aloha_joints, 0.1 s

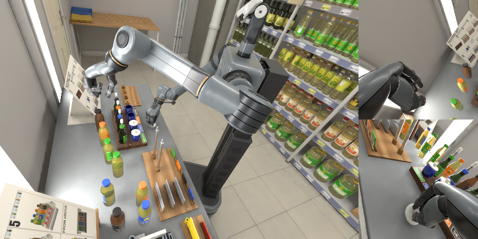R joints 20 35 -58 108 36 -50 -2, 445 6 29, 1 0 -100, 44 90 0, 5, tips 16 36 124, 24 58 126, 6 56 125, -13 40 63. L joints 53 106 -39 118 87 -65 42, 558 378 454, 1 0 -100, -100 -9 -1, 18, tips 17 -30 123, 25 -64 125, 6 -64 124, -13 -40 66. Torso joints 768. Base. Camera 281 859 815, 0 -77 -64, -98 -14 17
[0.925, 1.845, -0.673, 2.068, 1.513, -1.132, 0.735, 0.18, 0.017, -0.030, 0.123, 0.025, -0.064, 0.125, 0.006, -0.064, 0.124, -0.013, -0.040, 0.066, 0.347, 0.612, -1.008, 1.892, 0.623, -0.881, -0.033, 0.05, 0.016, 0.036, 0.124, 0.024, 0.058, 0.126, 0.006, 0.056, 0.125, -0.013, 0.040, 0.063, 0.768, 0.000, 0.000, 0.000]

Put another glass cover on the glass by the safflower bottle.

[0.925, 1.845, -0.673, 2.068, 1.513, -1.132, 0.735, 0.18, 0.017, -0.030, 0.123, 0.025, -0.063, 0.125, 0.006, -0.064, 0.124, -0.013, -0.040, 0.066, 0.360, 0.616, -0.999, 1.905, 0.637, -0.898, -0.029, 0.00, 0.017, 0.046, 0.121, 0.024, 0.051, 0.123, 0.006, 0.052, 0.123, -0.013, 0.040, 0.060, 0.768, 0.000, 0.000, 0.000]
